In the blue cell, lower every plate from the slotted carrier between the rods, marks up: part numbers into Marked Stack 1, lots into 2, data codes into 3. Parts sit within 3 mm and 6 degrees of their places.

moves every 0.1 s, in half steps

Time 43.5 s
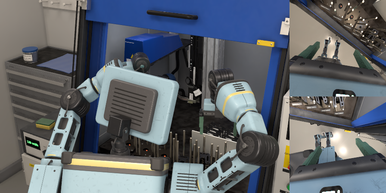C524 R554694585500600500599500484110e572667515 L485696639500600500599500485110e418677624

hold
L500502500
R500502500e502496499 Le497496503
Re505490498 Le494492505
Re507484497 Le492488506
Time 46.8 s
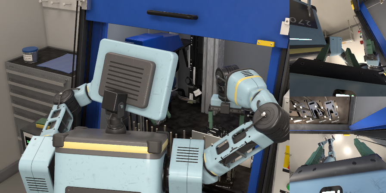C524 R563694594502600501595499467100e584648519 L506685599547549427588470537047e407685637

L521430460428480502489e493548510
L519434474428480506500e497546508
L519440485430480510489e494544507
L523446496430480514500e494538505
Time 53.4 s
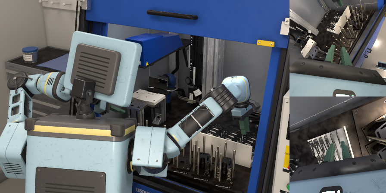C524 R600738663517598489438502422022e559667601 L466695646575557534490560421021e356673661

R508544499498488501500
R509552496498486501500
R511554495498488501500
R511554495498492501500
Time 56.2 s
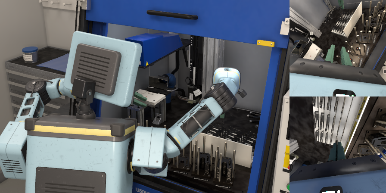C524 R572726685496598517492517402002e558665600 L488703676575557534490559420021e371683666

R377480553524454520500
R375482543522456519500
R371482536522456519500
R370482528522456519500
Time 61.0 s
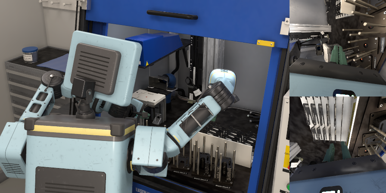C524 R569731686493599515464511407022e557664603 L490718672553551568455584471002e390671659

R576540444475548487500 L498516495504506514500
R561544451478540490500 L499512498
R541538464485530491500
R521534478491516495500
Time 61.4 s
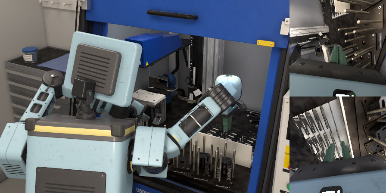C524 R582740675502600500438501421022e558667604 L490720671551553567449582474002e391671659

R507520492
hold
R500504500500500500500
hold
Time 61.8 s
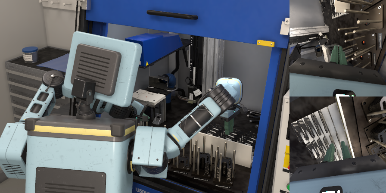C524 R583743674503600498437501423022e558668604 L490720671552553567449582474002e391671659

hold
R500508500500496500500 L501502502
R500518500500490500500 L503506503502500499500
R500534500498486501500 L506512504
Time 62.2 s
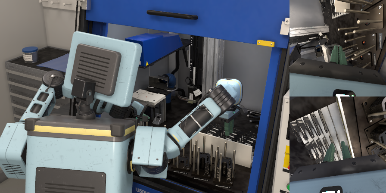C524 R583745674503600498439501421022e558669604 L490721671552553567449582474002e391671659

R503546501498484501500 L506516504
R503554501500488500500 L503528503e509506500
R502554499 L501542502e512512501
R501550497 L500560500e515532509
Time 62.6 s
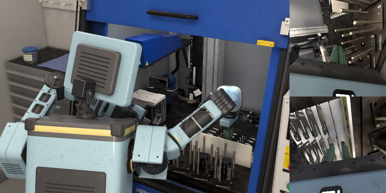C524 R584756674503600498446500416022e559674606 L491726672552553567449582475002e393673660

R502548499 L498576501500498500500
R501532502 L501582502502494490500
R502524499 L502590504501490478500
R502510499 L503586507503486463500
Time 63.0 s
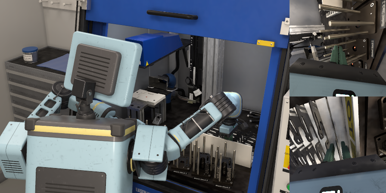C524 R584764674503600498446500416022e560677608 L491744673553548570457586473002e397687663

R500504500 L503580507504482456500e517606508
L504562505502484460500e515588500
L503542503502488471500
L501520502502494484500
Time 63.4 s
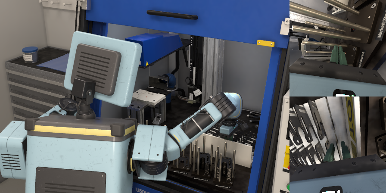C524 R584764674503600498446500416022e560677608 L492758674556531577486595472002e400706664

hold
hold
hold
hold
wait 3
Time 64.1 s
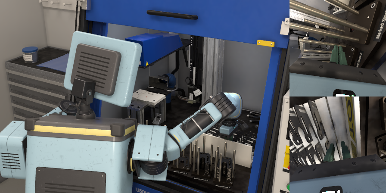C524 R584764674503600498446500416022e560678608 L492759674556530577488595472002e400708663

L503502501500498500500
L503506501499498498500
L504512500498498496500
R500502500500498500478 L504514500498498496514
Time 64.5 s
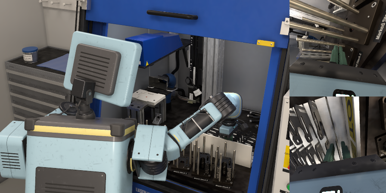C524 R584764674503600498446500416022e560678608 L492760674555530578490595471002e400709663

L504510500
R502500499500500500500 L503504501499500498500
L500500500
L499500498
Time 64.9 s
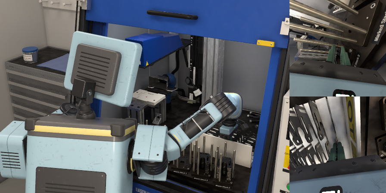C524 R584764674503600498446500416003e560678608 L492761674555529578491595470016e400711663

R498486501 L504500494
R498470501 L507500486
R500438500 L512498477
R498410501 L513494470
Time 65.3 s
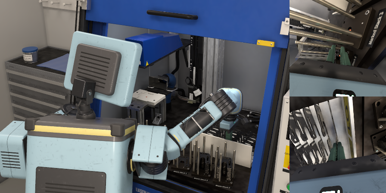C524 R584755674503600498446500416002e560674606 L494761671555529578491595470016e402712662

R492390506501496502500 L509476472e517486494
R481390515504488505500 L501454478500500500503e506468499
R454408534511476510500 L499418487e494450505
R428430550518464516500 L498392495e485436507
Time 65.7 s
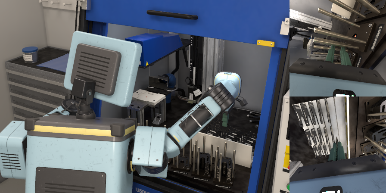C524 R577733679498600504458503410002e557666603 L495748666555529578491595470019e404706662

R406450560522454519500 L498380501e479428507
R394460561525448522500 L498380505495502498500e470432507
R388470557528446523500 L498396510483506497500e458444508
R384472550528446523500 L497414517473510493500e442462513
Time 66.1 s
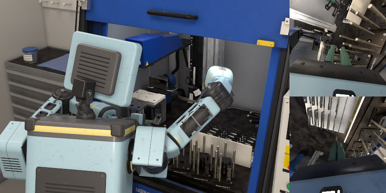C524 R554725692478596518493517402002e556666605 L494724668558535574492592463019e397691663

R380474541528446523500 L494430527463512490500e430478516
R377478533526446523500 L492440530456516489500e430490514
R377476525526448523500 L493440529453516488500e432492511
R378478516526448523500 L493442527453516488500e446496507
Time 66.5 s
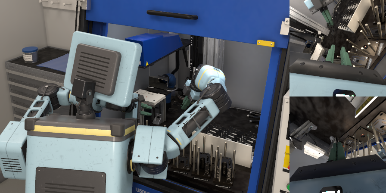C524 R527720698455586523527537411002e556668608 L493710674568551553493576435019e383688666

R380478506528446523500 L494448525458514490500e456496504
R382480496528446523500 L496458520465512491500
R389478488525450522500 L499470512480508494500
R400482483522454521500 L499486507489504496500
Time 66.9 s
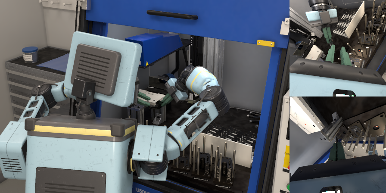C524 R503715697434573517549559436002e555672611 L492703678574557536491561421019e376687667

R427486485516464517500
R455492487511478510500 L500500500
R481496493504490505500
R497498497
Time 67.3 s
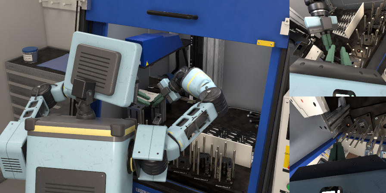C524 R494713695428568512554566447002e555675613 L492702678574557535491560420019e376688667

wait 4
R500500500 L500502500
hold
hold
hold
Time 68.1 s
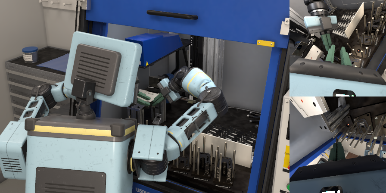C524 R494714695428568512553566447002e554675613 L492703678574557535491560421019e376688667

L502502504504494494500
L503504507508488483500
L508508514514480472500e495524504
L511510519519474463500
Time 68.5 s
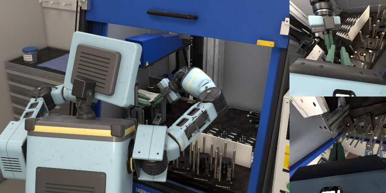C524 R494714695428568511554566447002e554675613 L493704680577546545505565424019e375691668

L513510518521470458500
L513512518522470455500
L510508517522472457500
L507506516520474462500
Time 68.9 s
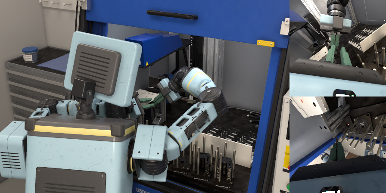C524 R494714695428568512554566447002e554675613 L495706684574513565541568439019e381709668

L505502511514482474481
L502502504508492488500
hold
hold
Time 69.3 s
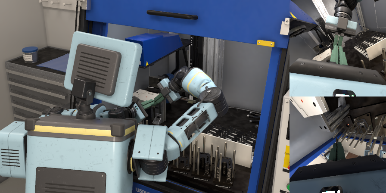C524 R494714695428568512554566447002e555675613 L496706685570500572554566448003e384716667

R500500500500500500520
hold
hold
hold
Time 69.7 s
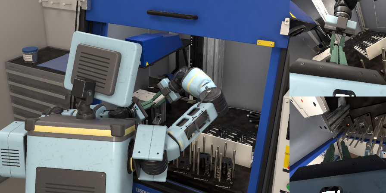C524 R495714695428568512554566447022e555675613 L496706685570500572553566448002e384716667

R504494500
R516486497
R535480500497506499500 L502500499501500502500e500490500
R552482503492516497500 L504502494502502505500
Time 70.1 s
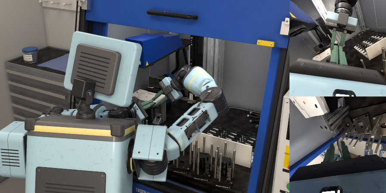C524 R498711695428568512553565446022e555674612 L496706685570500572553567448002e384715667

R564494511484528494500 L510506484505506515500
R569514517478540490500 L517516475509510529500
R573524520475548489500 L524518465511514539500
R575530516475550489500 L526520460513516544500
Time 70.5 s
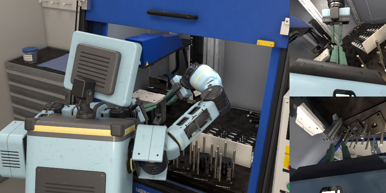C524 R513713698437575520538553424022e556671609 L499709680574510567536578449002e386708667

R577534511475550487500 L527522457514516546500e524430496
R578534507473550488500 L528522459514516546500
R579534500473550488500 L526522460514516546500
R579536495475550487500 L524522461514516546500
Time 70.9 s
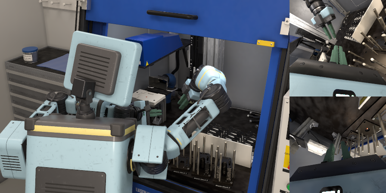C524 R530720699452584525510533406022e556669608 L505714671575529560501590456002e392694665

R578536489475550487500 L523522459514516546500
R580536482475550489500 L522522457514516546500
R580538477473550488500 L522522462513516544500
R577538472473550488500 L521522464513514543500e545452469
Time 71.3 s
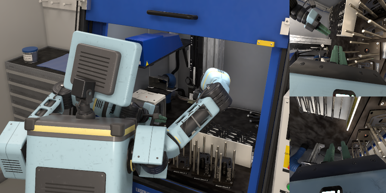C524 R547728696469592522476515404022e555667607 L510719662568547555465588468002e401683660

R573540467475548487500 L514522474510512533500e536464473
R570546462475548487500e512514497 L508520483506508519500
R560542467478542490500e513518499 L503512492503504507500
R546554471481534493500e509520500 L501512497
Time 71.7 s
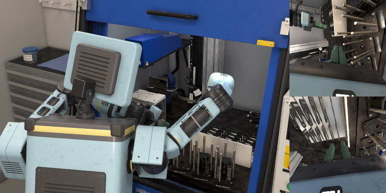C524 R562738688483598512445501417022e557670607 L512723658563556554449582475002e407679656

R528536483489522494500 L503500501500500500500
R512526488 L500500500
R503512497499502498500
hold
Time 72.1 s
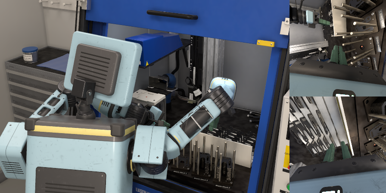C524 R566744686486599509437498423022e557671607 L512723658563556554449582475002e407679656

hold
hold
R499508503500494500500 L500512500
R497520503500488500500 L500526500
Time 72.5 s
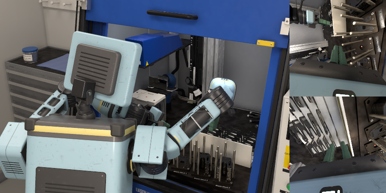C524 R565745686486599509439498421022e557671607 L512725658563556554449582475002e407680656

R495536502501484497500 L502550499
R493546503501484497500 L502568499500498500500
R493552503500490500500 L500582500501496493500
R494552505500496500500 L502586504502494484500e513562505
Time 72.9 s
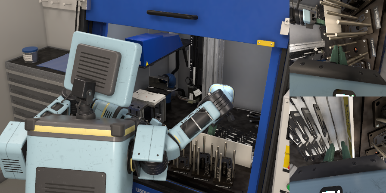C524 R564755687486599508446499416022e557675610 L513740658564553556452584474002e409688658

R494550505 L504588505502488471500
R494544505 L505584506503482457500
R496534502 L503576507502480455500
R498518501 L503558507502482462500
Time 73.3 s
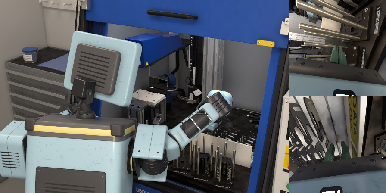C524 R563764688487599508446499416022e557679613 L514757660569533564482594471002e411710658

R500508500 L502536504500488476500
R500504500500500500478 L502520499500494489514
L503508501500498496500e505504498
hold
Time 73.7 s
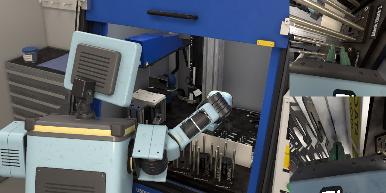C524 R563764688487599508446500416003e557680613 L514762660569527567492595470016e412718656

hold
R500498500
R500488500 L502500495e501508497
R500470500 L507500486e504518494
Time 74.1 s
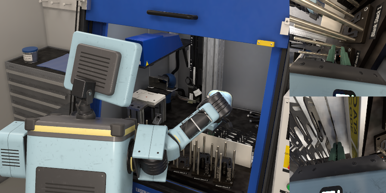C524 R563763688487599508446499416002e557680613 L514761659569527567491595470016e413718656

R500436500 L513498475e507526490
R499406498 L514492467e512520488
R493388503503496503500 L507470473
R482390508506490504500 L500444480500500500503
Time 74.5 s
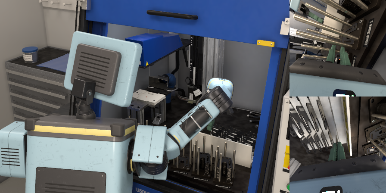C524 R562742688486598509448501415002e556672609 L516757653569527567491595470016e415721654

R457408522511476510500 L498412490
R433428532518462516500 L498388496e495436513
R418448537522454519500 L495380502498500501500e491428515
R409458537525450522500 L491384509496502500500e481434515
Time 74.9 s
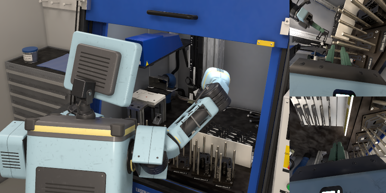C524 R547728695471594516474509404002e555668609 L515734653569529567491595469019e413709657

R405466532526448523500 L478404523484502498500e462452522
R403466528528446523500 L464420538474504496500
R403474519527446521500 L452440550465504496500
R405474514528448523500 L448444556462504498500
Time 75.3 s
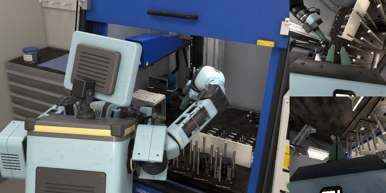C524 R526721700449584518510527404002e554671612 L507717662571540558492586450019e401701663

R408476506526448523500 L446448555459506497500
R411478498526446523500 L446450555459506497500
R415478492528446523500 L446452555462504498500
R422482487527448521500 L452454550466504498500
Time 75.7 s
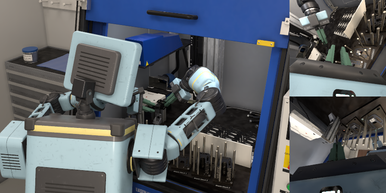C524 R508716699430571510539549422002e553676616 L496707674573554542491568427019e385699667

R428484482525450522500 L465466535472504497500
R436486479522454521500 L479480521484502498500
R454490481516466515500 L490492511493500499500
R475492487510478508500
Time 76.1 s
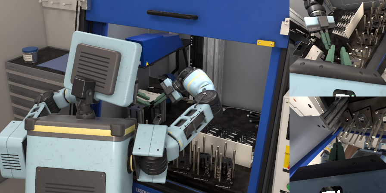C524 R496714695421561498552565445002e551680620 L491703678575557534491560420019e379698668

R489496494504490505500
R497500497501496502500
R500500500
hold
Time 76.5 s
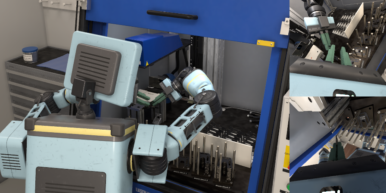C524 R495713695420560496553567447002e551681620 L491703678575557534491560421019e379698668

hold
L503502503501492497500
L508506507506480493500
L513510514509464487500e523502498
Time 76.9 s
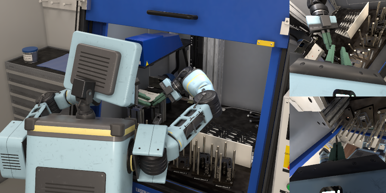C524 R495713695420560496553566447002e550681621 L492704679573553544501562422019e380699668

L513512520512450479500
L513512525517444475500
L512512523520444471500
L508510518517452475500
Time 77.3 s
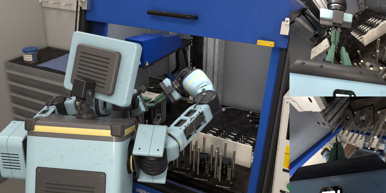C524 R495713695420560496553566447002e551681620 L495706684557533575542567439019e390703666

L506508513511464482481
L501504508507480490500
hold
hold
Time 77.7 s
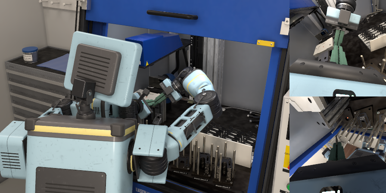C524 R495714695420560496553566447002e551681620 L496707685549526583554566448002e397705665

R498498501500502500520
hold
L502500499
hold
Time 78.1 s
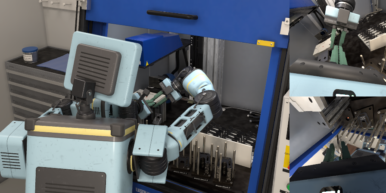C524 R495713695420560496553566447022e551681620 L496707685549526583553566447002e397705665

R502500499
R513492501
R528484503499502498500 L498500501501500502500
R548488509495510494500 L496502500502502505500
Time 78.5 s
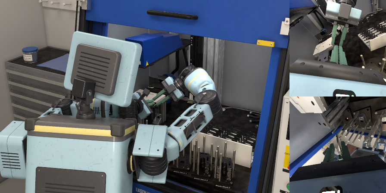C524 R499711695421561497553565446022e551680620 L496707685549527583553567448002e397705665

R566498514492520486500 L491504500505504511500
R578516522488532479500 L480510500508508523500
R586534525484540474500 L471514500510512533500e467472508
R591544523482546471500e508496490 L464518499512516541500e460464509
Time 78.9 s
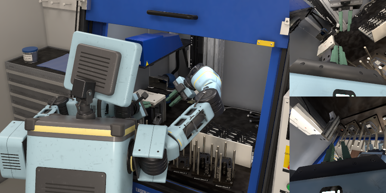C524 R516716700433573508546551427022e552678618 L491709685550531581535579449002e392702666

R594544519482546469500 L461520500513516544500
R599544510482546469500 L459522501514516546500
R603538504483546468500 L461520500514516546500
R605538494483546468500 L461520500514516546500
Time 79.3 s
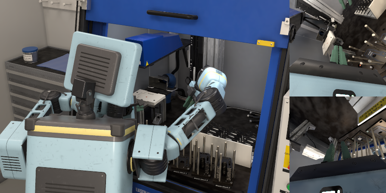C524 R538725702456588517527531409022e553676616 L482714685547539579500590456002e384695667

R606536487482546469500 L461522500514516546500
R609534479482546469500 L459520501514516546500e470458496
R609530475482546469500 L459520501513516544500
R608526467483546468500 L461520502513514543500
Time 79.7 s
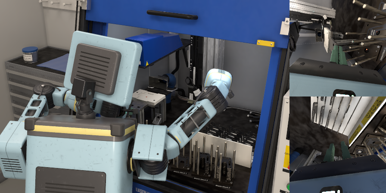C524 R561732697483597514498514401022e553674614 L473718685543546578464588468002e377687667

R605526460482546469500 L466524502510512537500
R603522451482546469500 L478520499509508525500
R601520446482546469500e506500493 L489518500504504514500
R596518441482546469500e513512490 L496512500502502505500
